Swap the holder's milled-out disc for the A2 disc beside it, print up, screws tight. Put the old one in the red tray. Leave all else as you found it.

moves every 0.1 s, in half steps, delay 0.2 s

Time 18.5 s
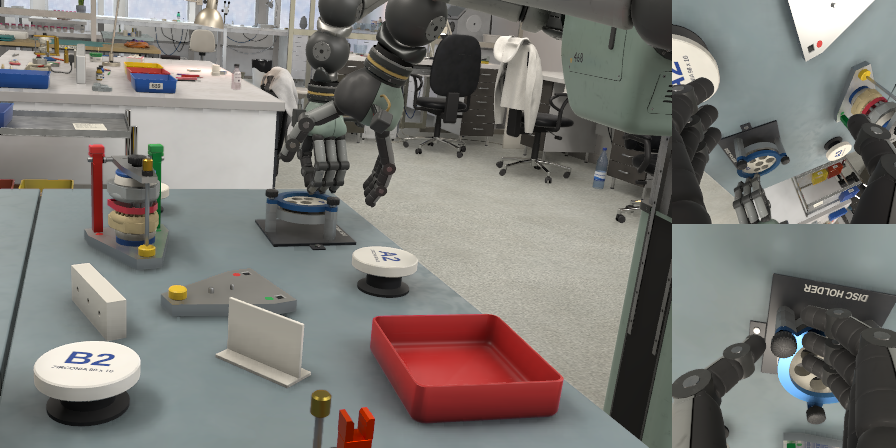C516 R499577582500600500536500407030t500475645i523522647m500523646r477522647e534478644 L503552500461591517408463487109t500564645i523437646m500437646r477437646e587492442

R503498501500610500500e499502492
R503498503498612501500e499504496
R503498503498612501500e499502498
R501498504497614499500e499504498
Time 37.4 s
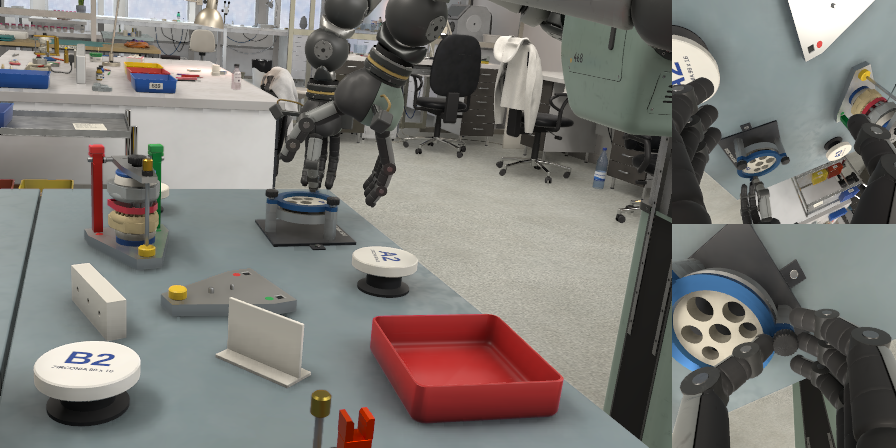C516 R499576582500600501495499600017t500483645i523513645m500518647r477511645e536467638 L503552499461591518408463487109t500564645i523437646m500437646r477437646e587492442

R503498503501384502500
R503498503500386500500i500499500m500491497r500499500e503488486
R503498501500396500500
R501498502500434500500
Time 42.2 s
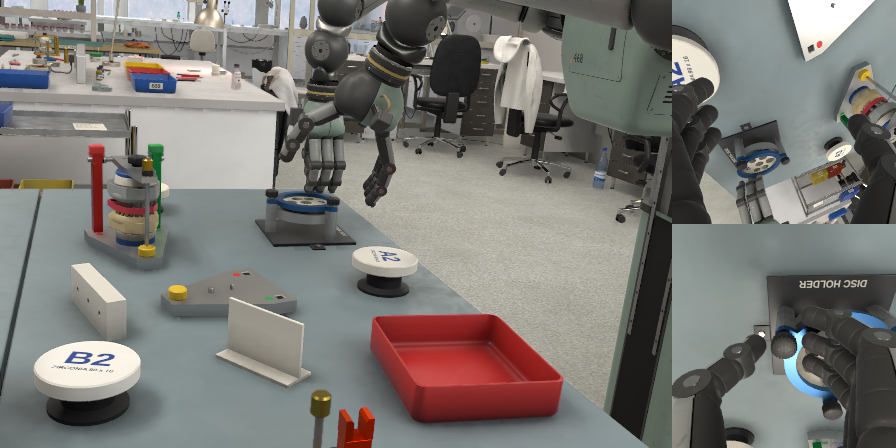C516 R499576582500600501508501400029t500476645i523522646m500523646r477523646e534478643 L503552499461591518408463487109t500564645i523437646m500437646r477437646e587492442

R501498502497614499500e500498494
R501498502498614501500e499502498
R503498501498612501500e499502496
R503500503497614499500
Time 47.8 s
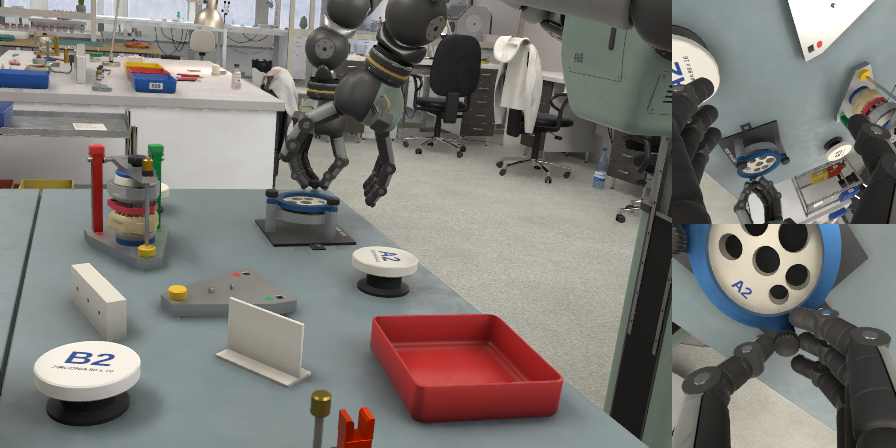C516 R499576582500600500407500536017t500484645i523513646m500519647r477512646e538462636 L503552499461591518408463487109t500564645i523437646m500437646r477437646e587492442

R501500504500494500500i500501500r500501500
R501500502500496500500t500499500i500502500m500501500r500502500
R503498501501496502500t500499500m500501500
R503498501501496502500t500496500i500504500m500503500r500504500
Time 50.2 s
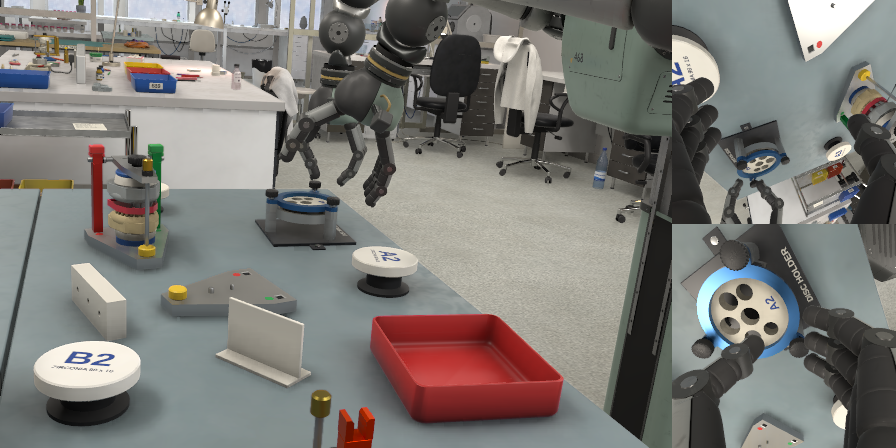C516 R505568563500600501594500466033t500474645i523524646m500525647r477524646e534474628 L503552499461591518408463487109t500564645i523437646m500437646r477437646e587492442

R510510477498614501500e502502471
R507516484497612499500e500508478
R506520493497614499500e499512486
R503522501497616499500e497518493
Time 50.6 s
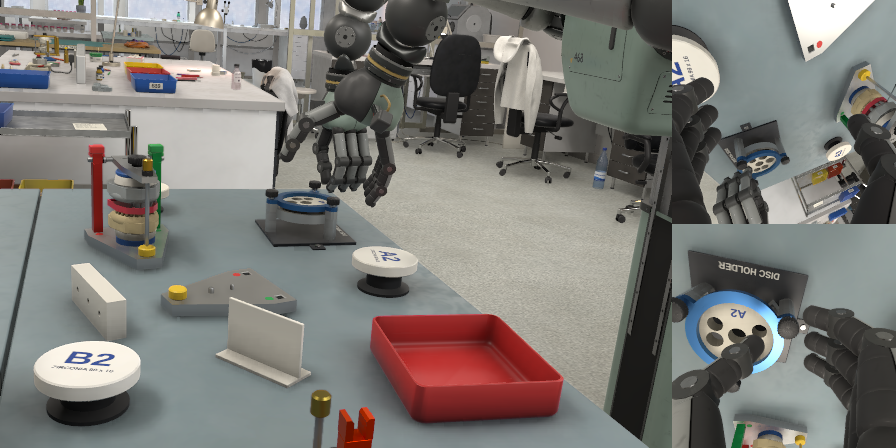C516 R507570557500600500538500407033t500474645i523524646m500525647r477524646e534475623 L503552499461591518408463487109t500564645i523437646m500437646r477437646e587492442

R501518502498618501500e498516494
R503514503498616501500e497522497
R503510501497616499500e498514494
R501510504497618499500e497516499
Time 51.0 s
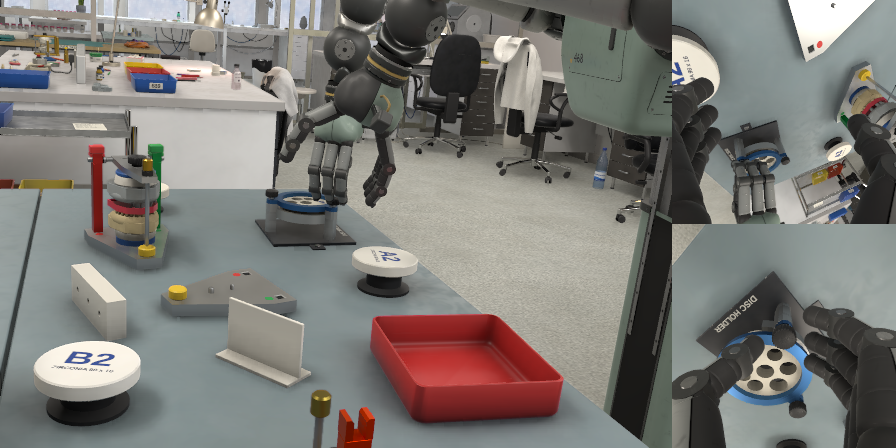C516 R507575557500600500453500412033t500474645i523524646m500525647r477524646e534478623 L503552500461591517408463487109t500564645i523437646m500437646r477437646e587492442

R501506504500602500500e497520499
R503504503500574500500e500508494
R503502501498546501500
Re500498496
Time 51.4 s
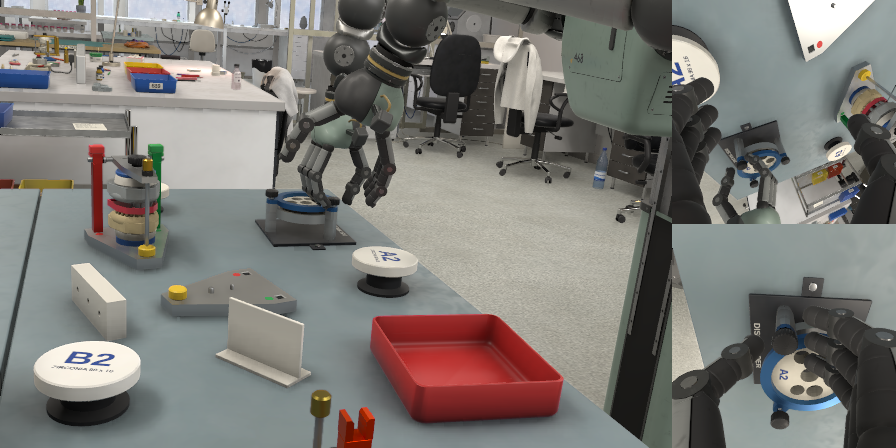C516 R507577557500600501405500470033t500474645i523524646m500525647r477524646e533480622 L503552499461591518408463487109t500564645i523437646m500437646r477437646e587492442

hold
R501498504500500500500
hold
R501498502500498500500t500504500i500496500m500496500r500496500
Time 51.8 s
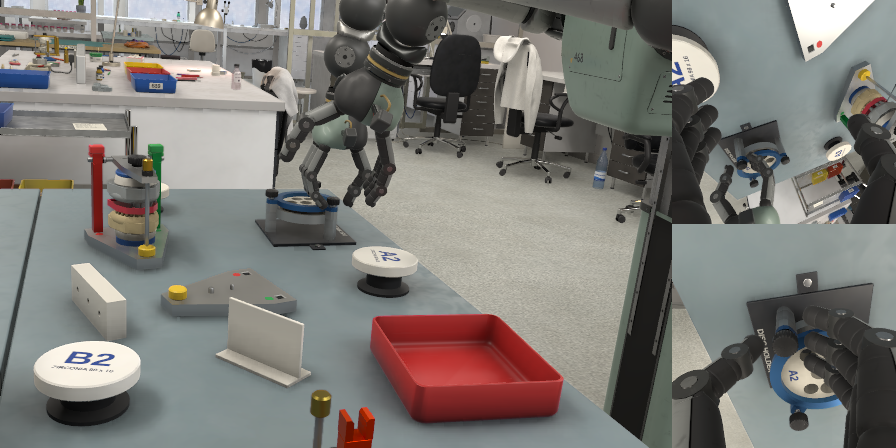C516 R507577557500600500403500474033t500474645i523524646m500525647r477524646e534480623 L503552499461591518408463487109t500564645i523437646m500437646r477437646e587492442

R503496501500496500500t500507500i500493500m500493500r500493500
R503496501500490500500t500510500i500490500m500490500r500490500
R503498501500484500500t500501500i500499500m500499500r500499500
R501498502500466500500t500510497i500495499m500495499r500495499
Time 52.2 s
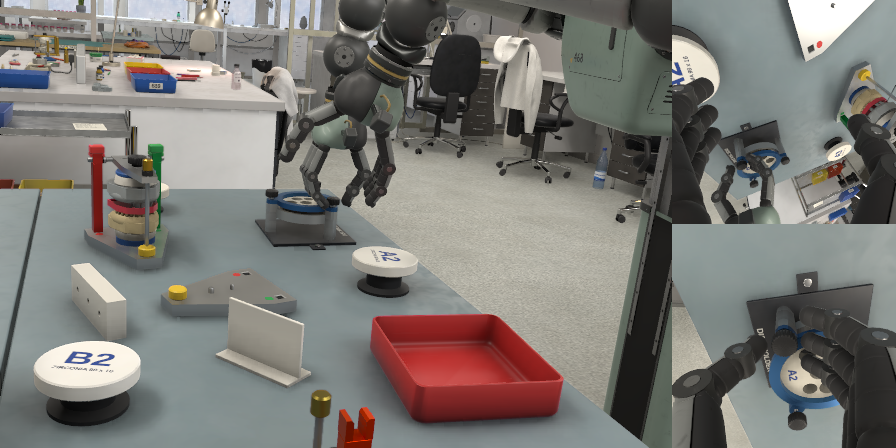C516 R507577557500600500404500471022t500479645i523518647m500519647r477518647e534479622 L503552499461591518408463487109t500564645i523437646m500437646r477437646e587492442

R501498504500440500500t500519491i500491496m500490496r500491496
R503496503500416500500t500530484i500483494m500482494r500483494e506476487
R501496502501400502500m500483493
R500496500501392502500t500526486m500480493
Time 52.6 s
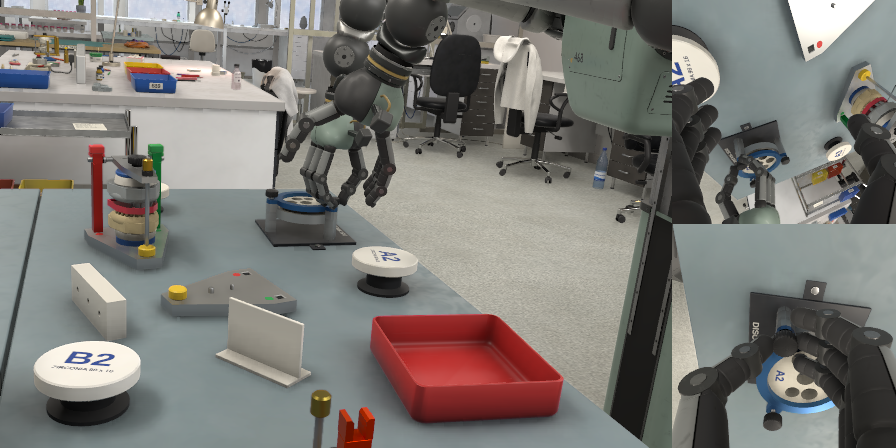C516 R508577557501600500425501434016t500485643i523509644m500518646r477509644e534476621 L503552500461591517408463487109t500564645i523437646m500437646r477437646e587492442

R499494496500390500500t500525487m500478492e510470481
R499494496500390500500t500522489i500499500m500478492r500499500
R500494494500388500500t500520490i500501501m500479493r500501501
R502494493500388500500t500519491i500502501m500480493r500502501e513470473
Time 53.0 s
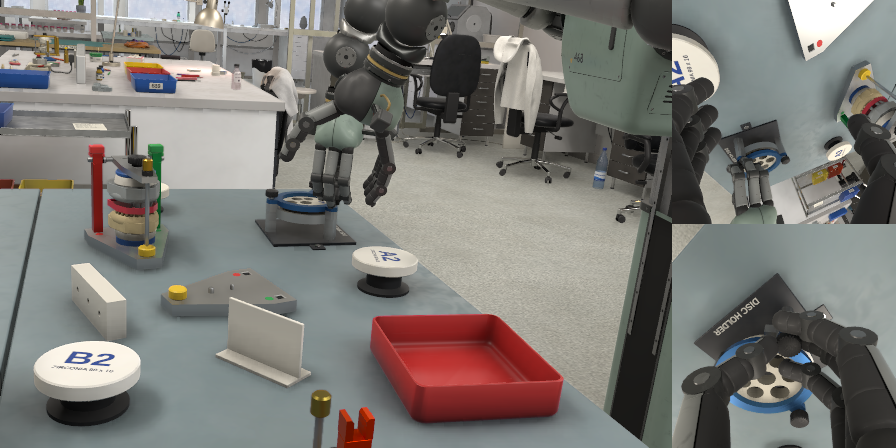C516 R507577558500600501496501400015t500487643i523501641m500519647r477501641e536470619 L503552500461591517408463487109t500564645i523437646m500437646r477437646e587492442

R504494494501388502500t500518492i500503502m500481494r500503502
R506496493501388502500t500516492m500482494e507490484
R507496495500390500500t500516492i500503501m500484494r500503501e500504494
R507496495500388500500t500515493m500485495e498508494
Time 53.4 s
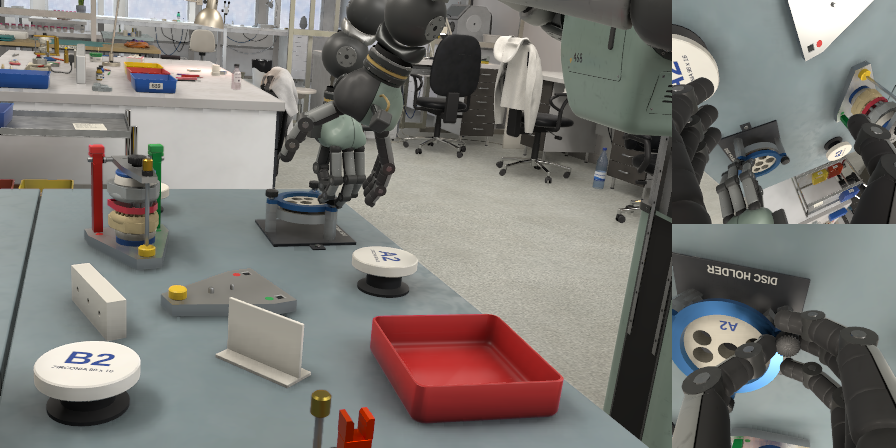C516 R507577558500600501571501430015t500486644i523503642m500518647r477503642e538465616 L503552500461591517408463487109t500564645i523437646m500437646r477437646e587492442

R507496497500388500500t500514494i500502501m500486495r500502501e498508494
R507496497501388502500i500502501r500502501e502500493
R507496497501390502500e502500493
R508496499501388502500e500502494
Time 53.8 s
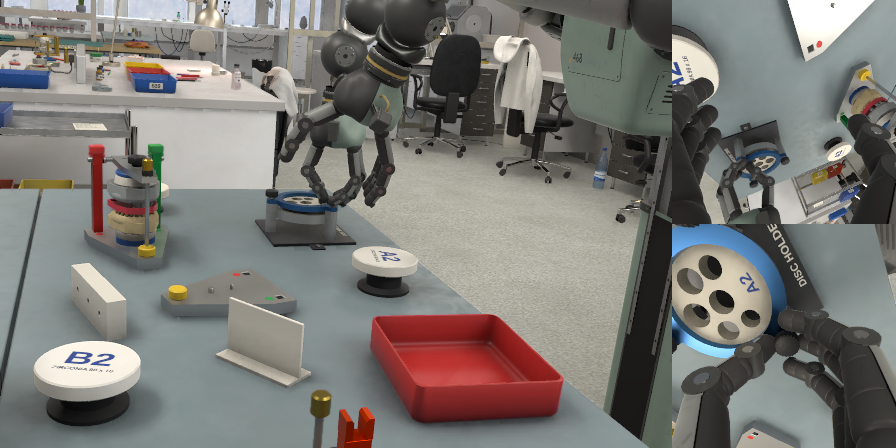C516 R506577557500600501600500505016t500485644i523505643m500518647r477506643e538465616 L503552499461591517408463487109t500564645i523437646m500437646r477437646e587492442

R508496499500388500500e500502496
R509496501502388499500e500502496
R509496501502388499500e499506496
R507498502500388500500e497508499
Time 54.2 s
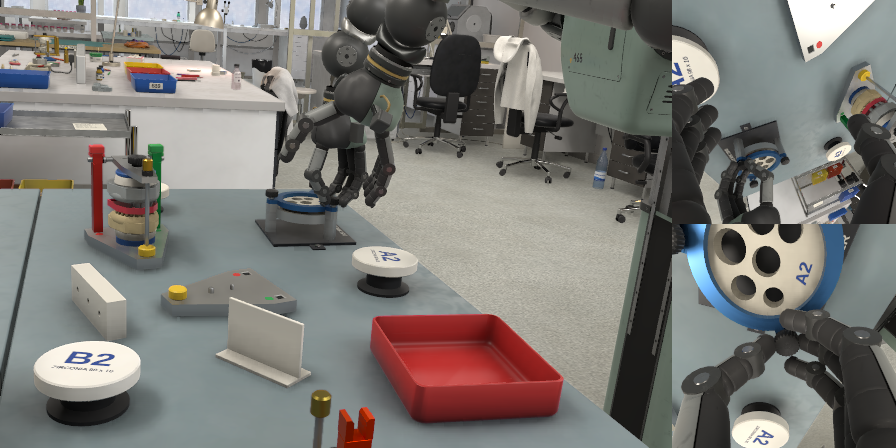C516 R507577557500600501563499577016t500485644i523506644m500518647r477506644e538464615 L503552499461591517408463487109t500564645i523437646m500437646r477437646e587492442

R508498503500388500500t500513494e500502500
R506496504501388502500t500514494m500485495e500502496
R506498504501390502500e500502496
R504496505500388500500e501498497
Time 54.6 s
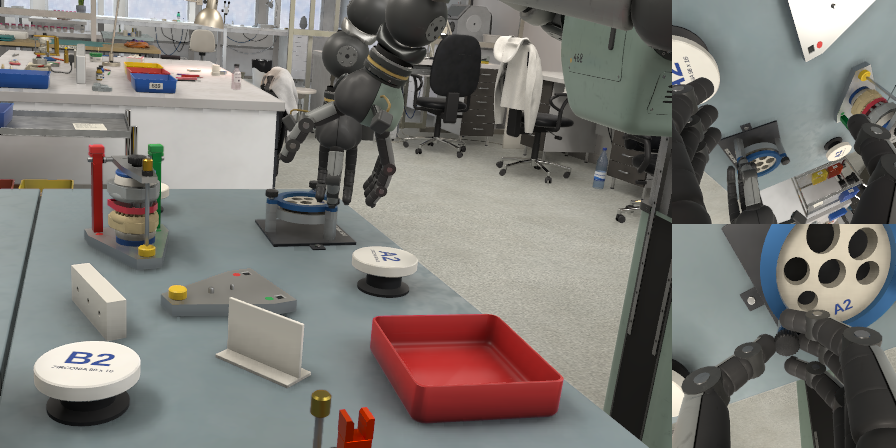C516 R507577556500600501485499599016t500485644i523506644m500518647r477506644e538464615 L503552499461591518408463487109t500564645i523437646m500437646r477437646e587492442

R504496505500388500500e500500496
R504498505501388502500t500513495
R501496504501392502500
R501496504500418500500
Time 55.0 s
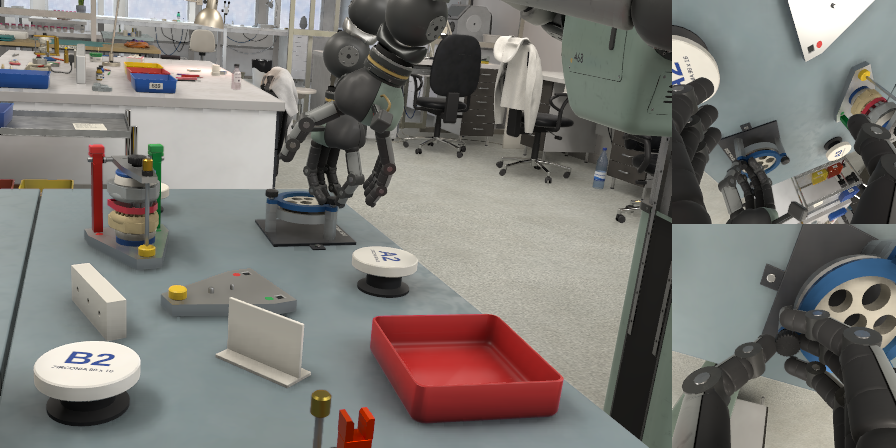C516 R508577557500600500411500546016t500485644i523506644m500519647r477506644e539463615 L503552500461591517408463487109t500564645i523437646m500437646r477437646e587492442

R501496504500462500500
Rt500512495m500485495
Rt500511495
Rt500510496m500486496
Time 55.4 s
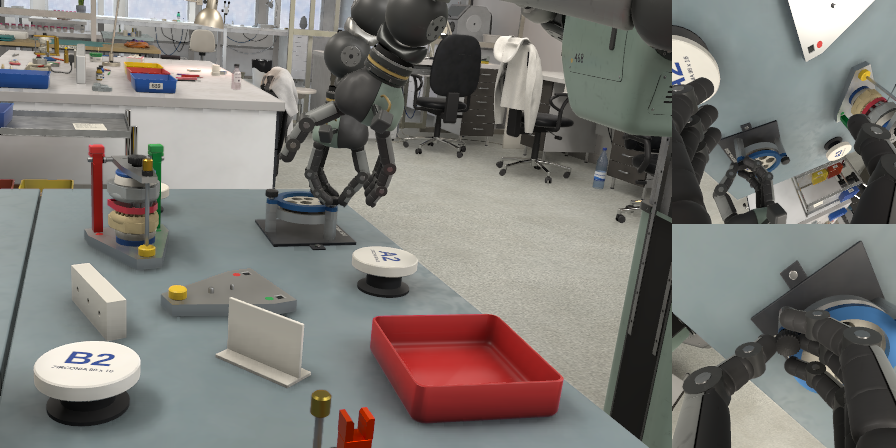C516 R508577557500600501402500521016t500485645i523506644m500519647r477506644e541460613 L503552499461591518408463487109t500564645i523437646m500437646r477437646e587492442

R499498503500502500500t500505498m500493498
R499498503500504500500t500501500m500499500
R499498503500510500500t500500499i500501500m500501500r500501500
R501500502500518500500t500500499m500501500
R501500504498536501500t500500499i500502500m500502499r500502500
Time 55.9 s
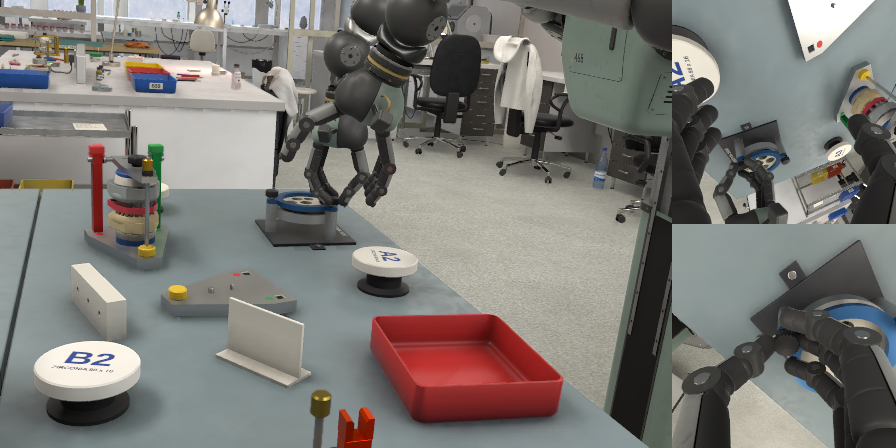C516 R507576557500600501403500524019t500483645i523506644m500519648r477506644e541460613 L503552499461591518408463487109t500564645i523437646m500437646r477437646e587492442

R501500504498560501500t500499500i500503500m500502500r500503500
R501498504500582500500t500496500i500507501m500505500r500507501
R501498502500602500500t500492500i500512502m500506500r500512502
R503500501497610499500t500492499i500511502m500503499r500511502
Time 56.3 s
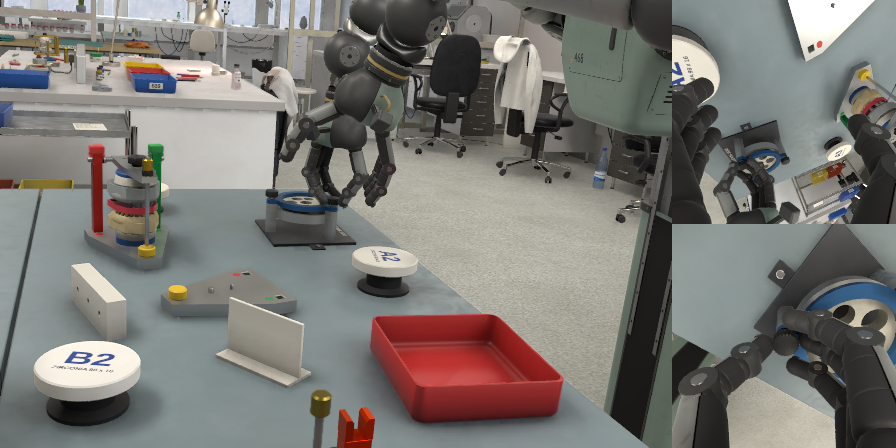C516 R507577557500600501422499563023t500481645i523510644m500522647r477510644e539463615 L503552500461591518408463487109t500564645i523437646m500437646r477437646e587492442

R503500503497612499500t500495500i500509502m500500499r500509502
R501498504500612500500t500499500m500498499
R503498501500612500500i500503501m500498500r500503501
R503500501498614501500
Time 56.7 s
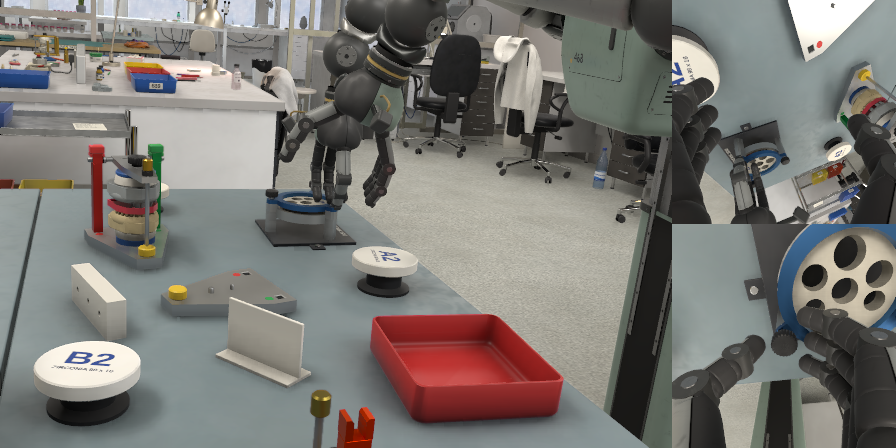C516 R507577557500600501494499600032t500475645i523521646m500524646r477521646e536471619 L503552500461591517408463487109t500564645i523437646m500437646r477437646e587492442

R501500504498612501500
R501500504499614498500i500501500
R501498504499614498500e497516499
R503498501498614501500e499506498
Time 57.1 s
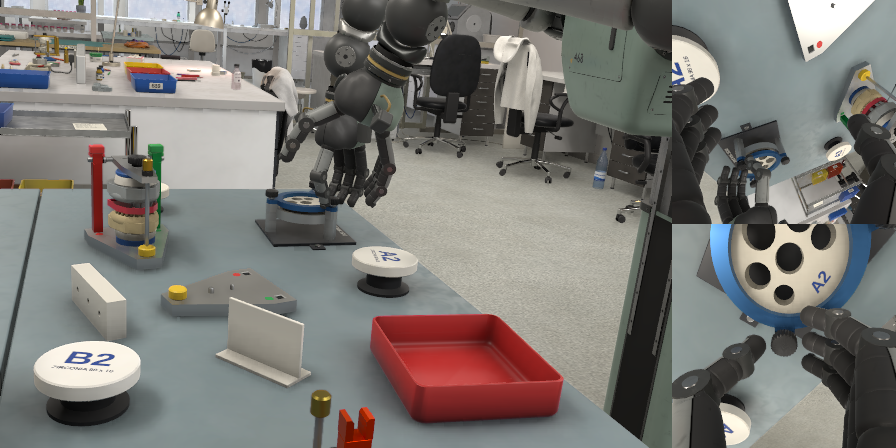C516 R507577557500600501578499562030t500476645i523522647m500523647r477522647e534478622 L503552499461591517408463487109t500564645i523437646m500437646r477437646e587492442

R504498500498612501500e500500496
R503498503499612498500e500502496
R501498504499612498500e500502496
R501500502498614501500e500502496
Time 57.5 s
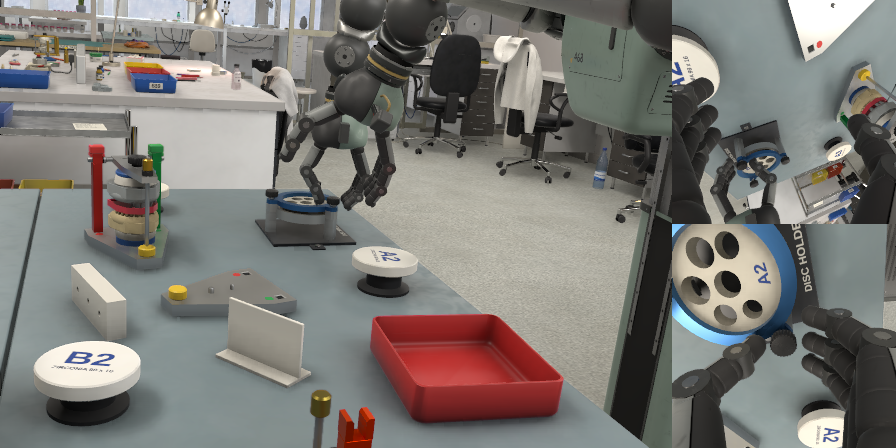C516 R507576557500600501600500493030t500476645i523523647m500523647r477522647e534478622 L503552499461591518408463487109t500564645i523437646m500437646r477437646e587492442

R503500501498612501500e500506494
R503498503497614499500e500500496
R501498504497614499500e500504494
R501498504498614501500e500504494
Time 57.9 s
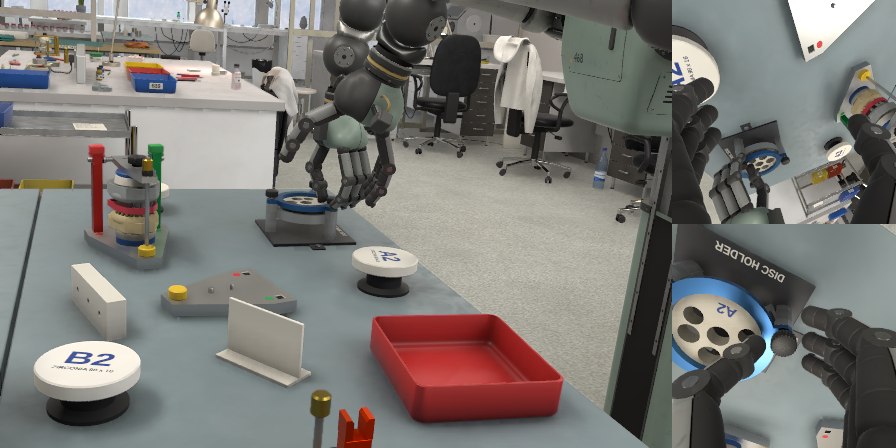C516 R507577557500600501560500420030t500476645i523523647m500523647r477522647e534478622 L503552499461591518408463487109t500564645i523437646m500437646r477437646e587492442

R503498501498614501500e500502496
R503498501497614499500e500504494
R503498503497612499500e500500496
R501498504499612498500
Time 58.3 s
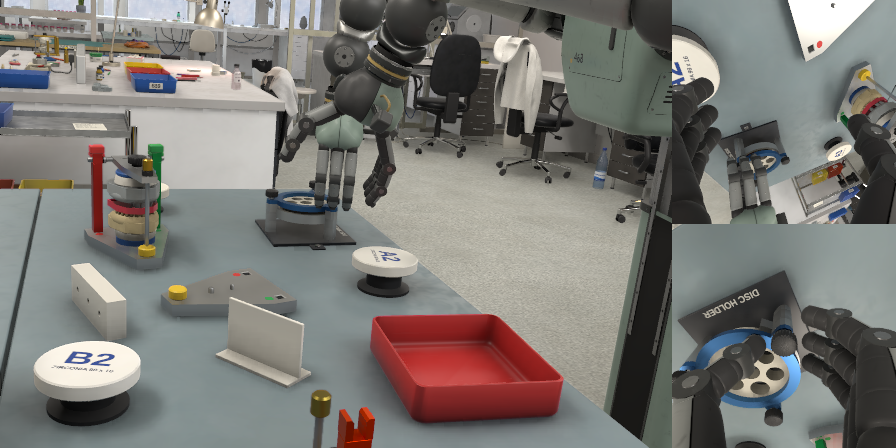C516 R507577557500600500479500402030t500476645i523523647m500523647r477522647e534478622 L503552499461591518408463487109t500564645i523437646m500437646r477437646e587492442

R501498504498614501500e500504494
R503498503498614501500
R503496501498614501500e497518499
R503500503499582498500
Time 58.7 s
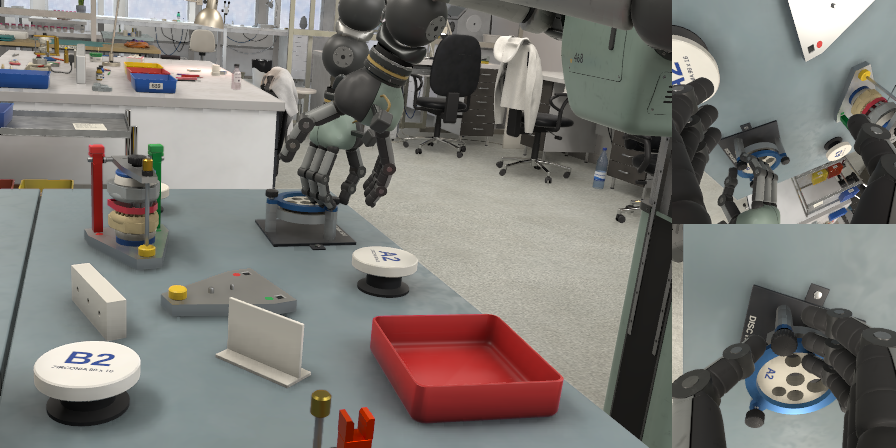C516 R507576557500600500413500451030t500476645i523523647m500523647r477522647e534479622 L503552499461591518408463487109t500564645i523437646m500437646r477437646e587492442

R501498502500536500500
hold
R503498503
hold
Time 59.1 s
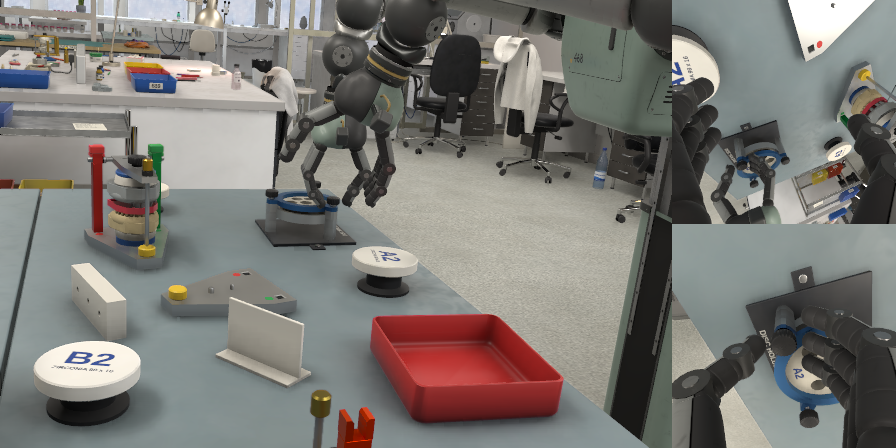C516 R507577557500600501401500487030t500476645i523523647m500523647r477522647e533482622 L503552499461591518408463487109t500564645i523437646m500437646r477437646e587492442

hold
Rt500503500i500496500m500496500r500496500
R503498501498496501500t500504500i500495500m500495500r500495500
R503498501498490501500t500504500m500495500r500495500
R503498501500484500500t500504500i500495500m500495500r500495500
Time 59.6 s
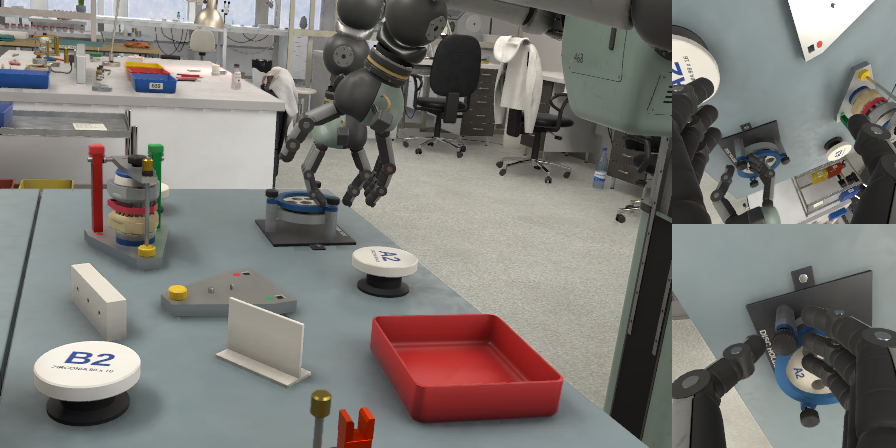C516 R507577557500600501401500486027t500477645i523521647m500521647r477521647e533482623 L503552499461591518408463487109t500564645i523437646m500437646r477437646e587492442

R503498503500466500500t500504500i500495500m500495500r500496500
R503498501500440500500t500504500m500499500
R503498501500416500500t500504499i500498499m500497499r500498499e505476485
R503498501502396499500t500513495i500495498m500492497r500494498
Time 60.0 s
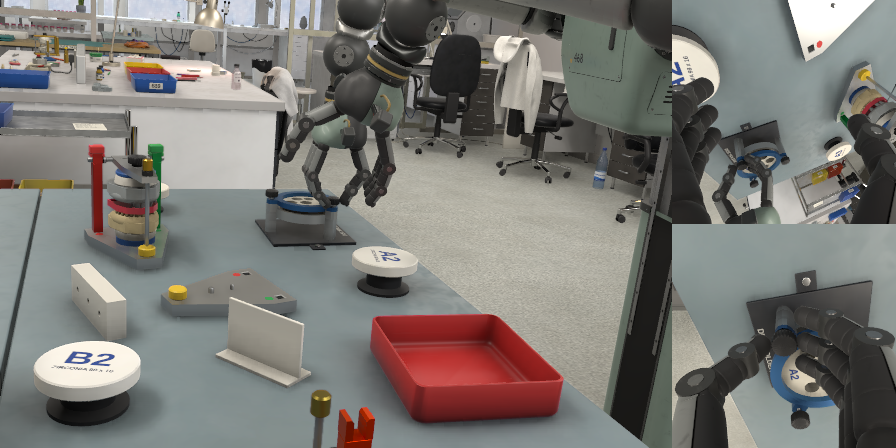C516 R507576557500600500406500466019t500481645i523515647m500518647r477515647e533480623 L503552499461591518408463487109t500564645i523437646m500437646r477437646e587492442

R503496501501388502500t500520491i500491496m500487495r500490496
R501496502500384500500t500517492i500493497m500488496r500492497
R500496500500386500500t500516493i500495498m500487495e510470481
R501496497501384502500t500513495i500499500m500487496r500499500
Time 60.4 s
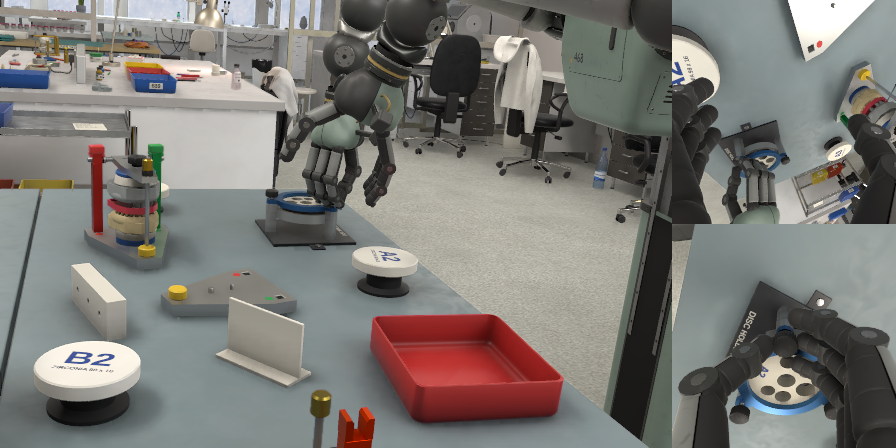C516 R507577557501600501466501406016t500484644i523508643m500518647r477507643e535474621 L503552500461591517408463487109t500564645i523437646m500437646r477437646e587492442

R501496497501384502500t500511496
R503496497500384500500t500510496i500501501m500488496r500501501e513468478
R503496497500386500500t500510496i500502501m500489497r500502501
R506496498500384500500t500509496m500490497
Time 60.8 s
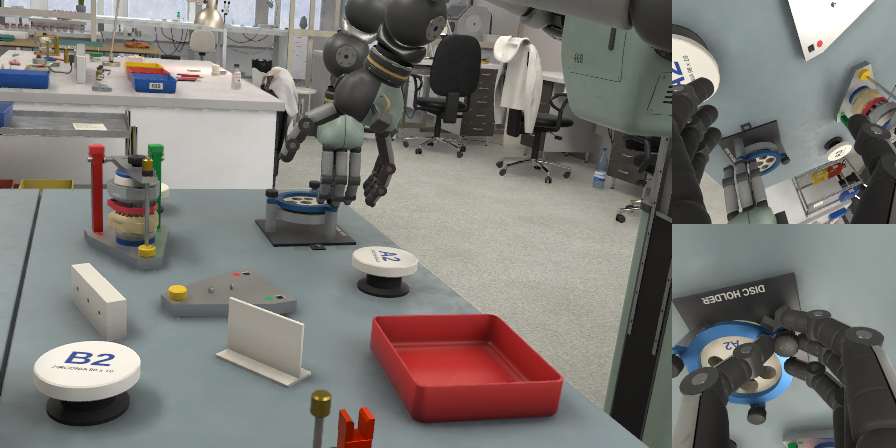C516 R507577557500600501540501408016t500484644i523507643m500518647r477506643e537467617 L503552500461591517408463487109t500564645i523437646m500437646r477437646e587492442

R506496498500384500500t500508497i500502501m500491497r500502501
R506496498501384502500t500508497i500502501r500502501e509486484
R506496498501384502500m500492498e503498492
R506496498500384500500t500508497e500504496
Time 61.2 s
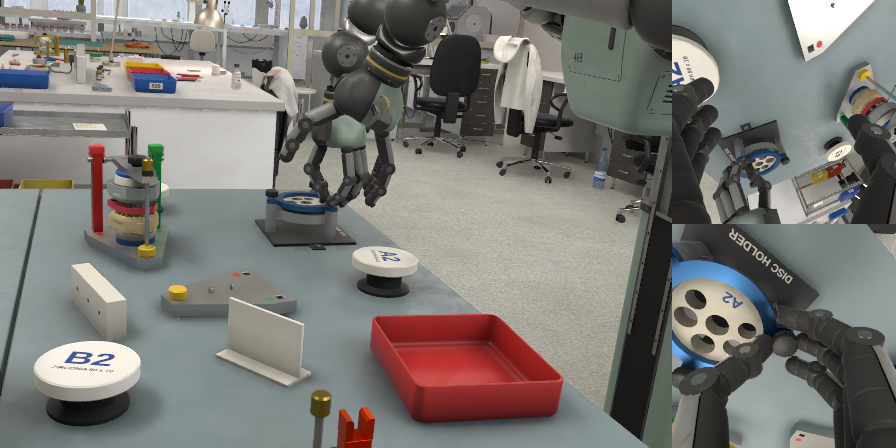C516 R507577557500600501596500471017t500483644i523509644m500517647r477508644e540461613 L503552499461591518408463487109t500564645i523437646m500437646r477437646e587492442

R506496498500384500500e499504498
R506496500500384500500r500501500e500500496
R506496500501384502500t500507497i500501500e500500496
R506498500501384502500m500493497e499504498
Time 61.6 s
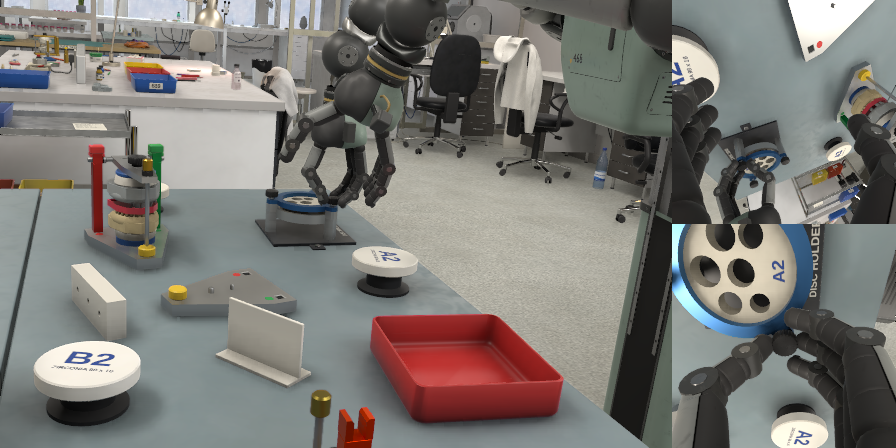C516 R507577557500600501584499554017t500483645i523510645m500517647r477509645e540461613 L503552499461591517408463487109t500564645i523437646m500437646r477437646e587492442

R506496500500384500500e499504498
R504496500500384500500e499504498
R504498500501384502500t500508497i500499500m500491497r500499500e500502496
R505498502501384502500t500509497m500490497e499502498
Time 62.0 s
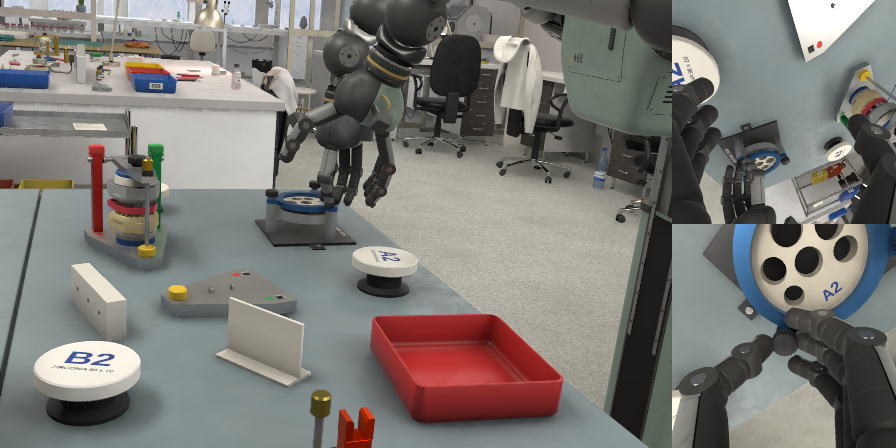C516 R507576557500600501513499599017t500483644i523510645m500518647r477510645e540461613 L503552499461591518408463487109t500564645i523437646m500437646r477437646e587492442

R503496503500384500500t500509497i500498500m500489497r500498500e499502498
R503496503500386500500
R503496501501386502500e510486481
R503496501501384502500t500506498i500501500m500491497r500501500
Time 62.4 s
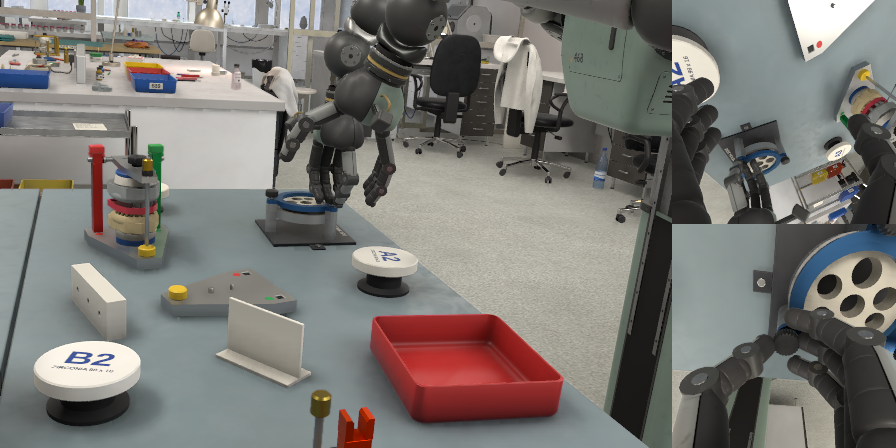C516 R507577557500600500433500574017t500484644i523509645m500518647r477508645e541459612 L503552499461591518408463487109t500564645i523437646m500437646r477437646e587492442

R503496501500416500500t500505498
R503496501500460500500t500503499i500502500m500492497r500502500
Ri500502501m500492498r500502501
hold
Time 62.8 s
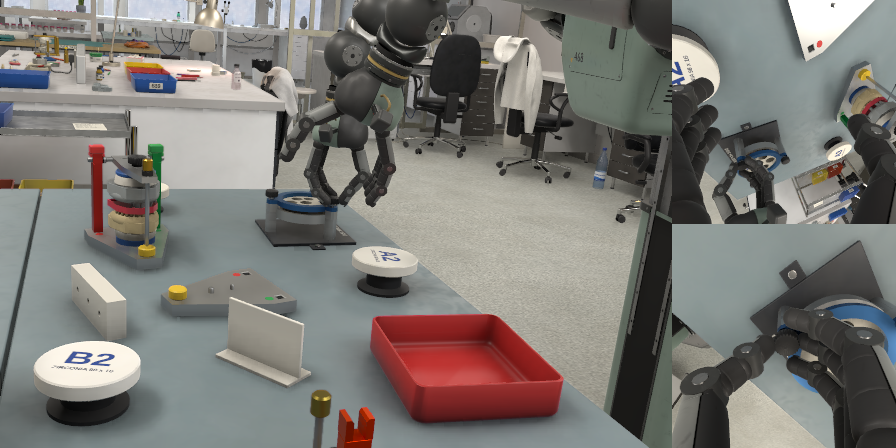C516 R507576557500600501401500513017t500484644i523509645m500518648r477509645e543456609 L503552500461591518408463487109t500564645i523437646m500437646r477437646e587492442

Rm500491497
R503498501500502500500t500502500m500496499
R503498501500504500500t500500499i500499499m500500499r500499499
R503498501498510501500t500499500i500500499m500501500r500500499
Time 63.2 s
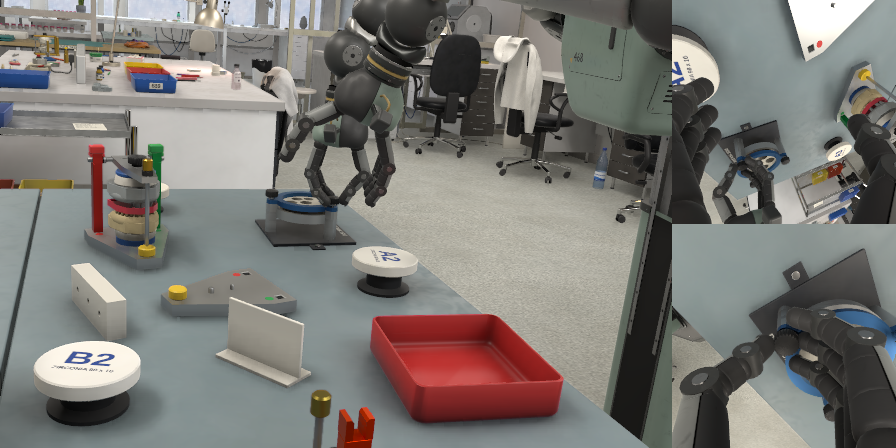C516 R507576557500600501401500512018t500483645i523511646m500518648r477510646e543456609 L503552500461591518408463487109t500564645i523437646m500437646r477437646e587492442

R501500502498516501500m500501500
R501500502500536500500t500499500i500502500m500501500r500502500
R501500502500560500500t500498500i500503500m500502500r500503500e484528515
R500500504499584498500t500494500i500507501m500505500r500507501e473548534
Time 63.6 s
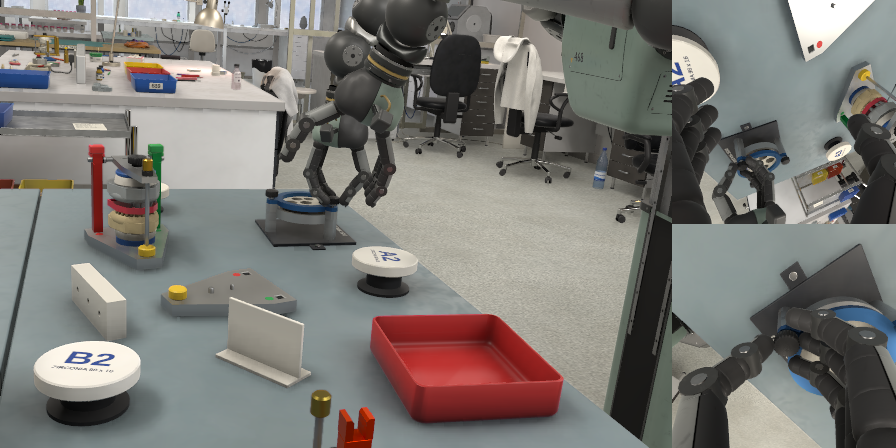C516 R507576556500600500404499527020t500482645i523511645m500520648r477510645e543457610 L503552499461591518408463487109t500564645i523437646m500437646r477437646e587492442

R500500506497604499500t500494500i500509501m500504499r500510501e471556537
R500498506500614500500i500508501m500502499r500509501
R503498503500614500500i500506501m500499499
R503498501500614500500r500503501
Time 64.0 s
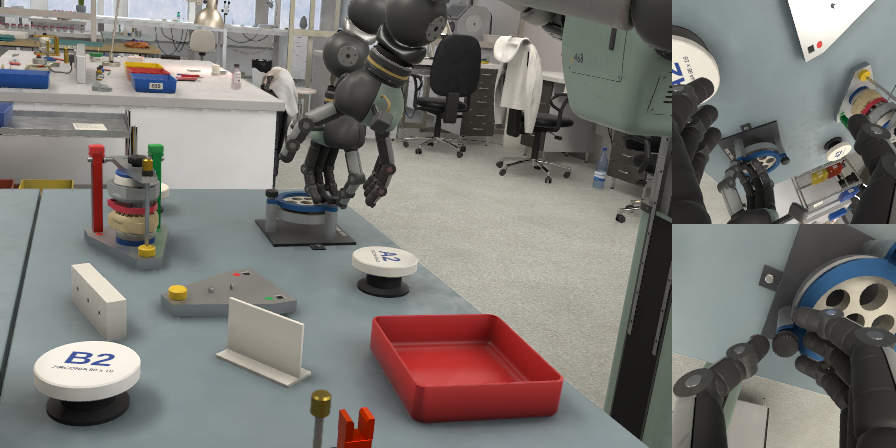C516 R507577557500600500447500585029t500477645i523519646m500524647r477519646e537466617 L503552500461591517408463487109t500564645i523437646m500437646r477437646e587492442

R503500503498616501500
R501500504498616501500r500501500
R501500504497614499500r500501500e493528503
R501498502499616498500
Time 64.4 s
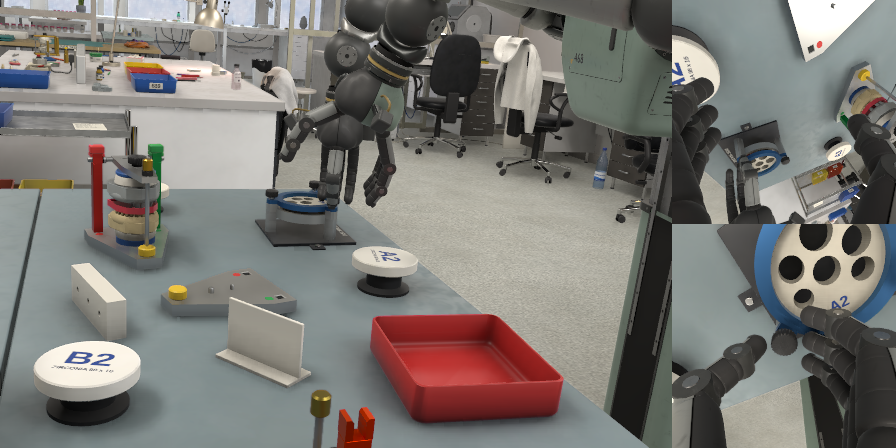C516 R507577557499600501530500595029t500476645i523522646m500523647r477522647e535474621 L503552499461591518408463487109t500564645i523437646m500437646r477437646e587492442

R503498501500616500500
R503500501498614501500e497516499
R503498501498616501500e499508498
R501498504497616499500e499506498
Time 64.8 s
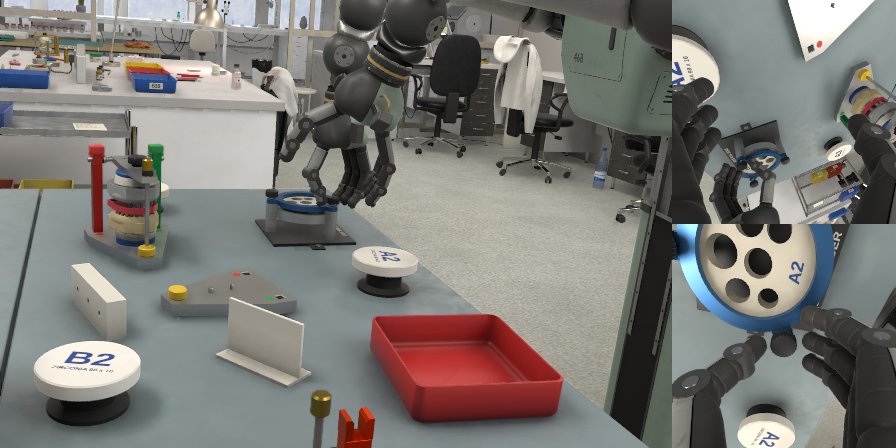C516 R507577557500600501596500529029t500476645i523522646m500523647r477523647e534478622 L503552499461591518408463487109t500564645i523437646m500437646r477437646e587492442

R501498504497616499500e500500496
R503498503500616500500e500502496
R503498501500614500500e500502496
R503500501497614499500e500500496
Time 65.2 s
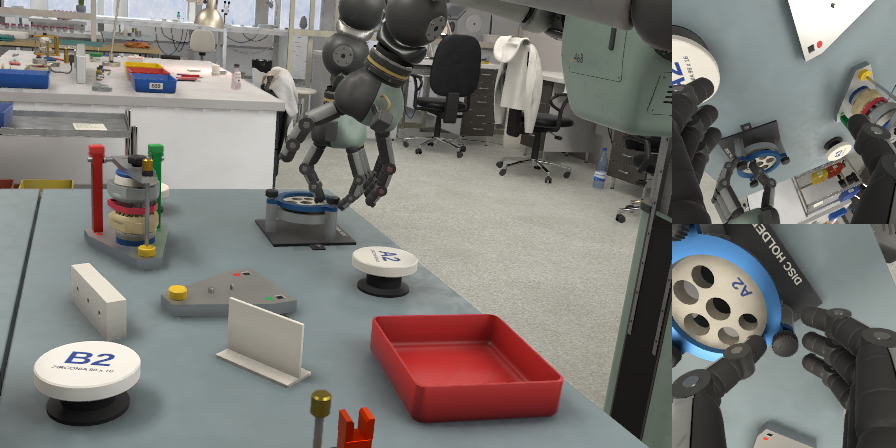C516 R507576557500600501583501445029t500476645i523522646m500523647r477523647e534478622 L503552500461591518408463487109t500564645i523437646m500437646r477437646e587492442

R503498501497614499500e499506498
R503498503498616501500e499506498
R501498504498616501500e499504498
R501498504497614499500e500500496
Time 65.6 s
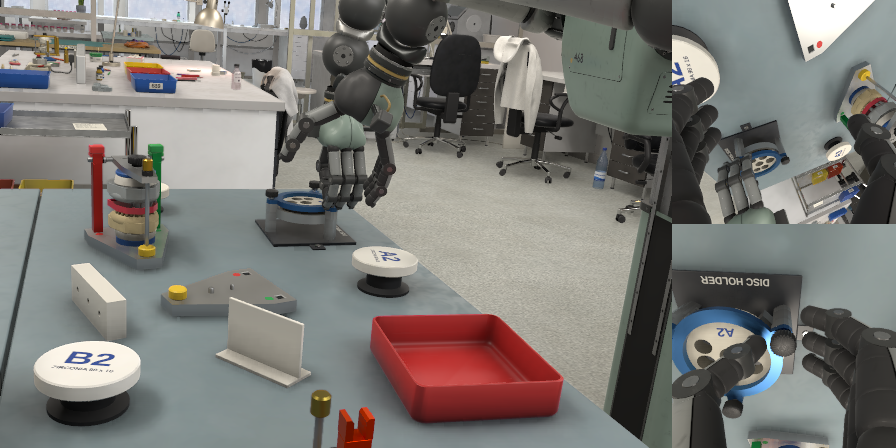C516 R507577557500600501523501403029t500476645i523522646m500523647r477523647e534479622 L503552499461591518408463487109t500564645i523437646m500437646r477437646e587492442

R503498503497614499500e500500496
R503498501498616501500e500506494
R503498501498614501500e500504494
R501500504497614499500e499510496
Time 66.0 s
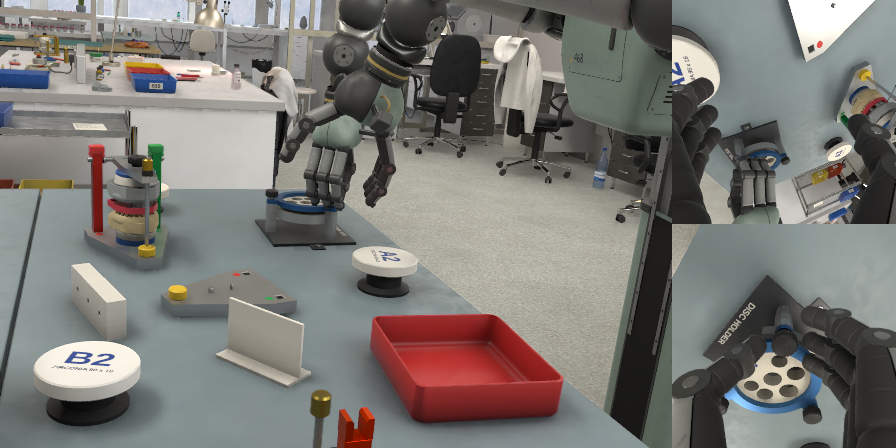C516 R507576557500600500440500420029t500476645i523522646m500523647r477523647e534479622 L503552499461591518408463487109t500564645i523437646m500437646r477437646e587492442

R501498504497616499500
R501498504498586501500
R503498503500540500500
hold
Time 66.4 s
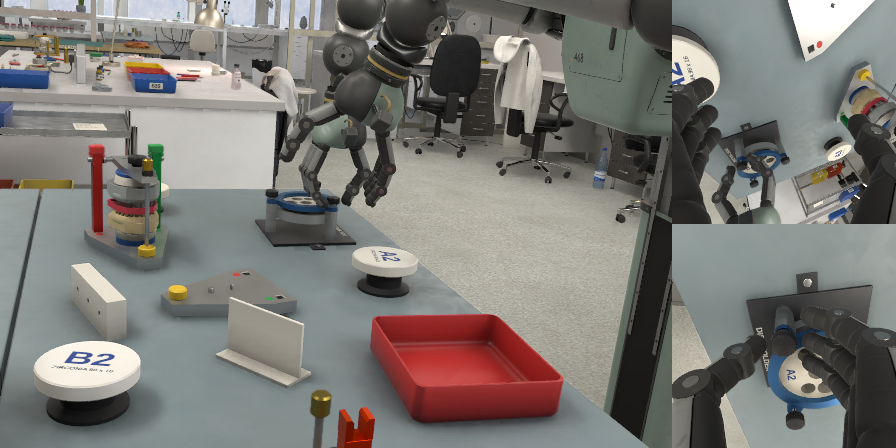C516 R507576557500600500401500485029t500476645i523522646m500523647r477523647e533482623 L503552499461591518408463487109t500564645i523437646m500437646r477437646e587492442

R503498501
hold
Rt500503500i500497500m500496500r500496500
R501498504500496500500t500504500i500495500m500495500r500495500
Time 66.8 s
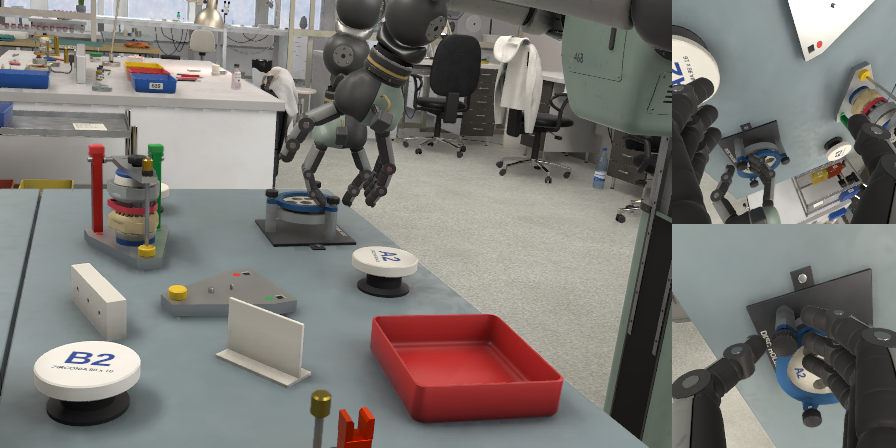C516 R507576557500600500401500489029t500476645i523522646m500523647r477523647e533482623 L503552499461591518408463487109t500564645i523437646m500437646r477437646e587492442

R503498501500490500500m500495500r500495500
R503496501500484500500t500504500i500495500m500495500r500495500e502492493
R503496501500466500500t500504500i500496500m500495500r500496500
R503498503500440500500t500504500
